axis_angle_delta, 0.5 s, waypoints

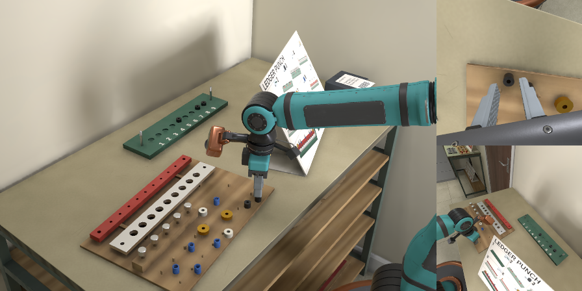R 438 120 51, 0 0 -100, -48 87 0, 30. Base. Camera -143 1001 878, 53 -65 -55, -78 -63 0

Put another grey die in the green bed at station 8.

position: 0.1 0.0 -2.3
base: 0.0 0.0 0.0
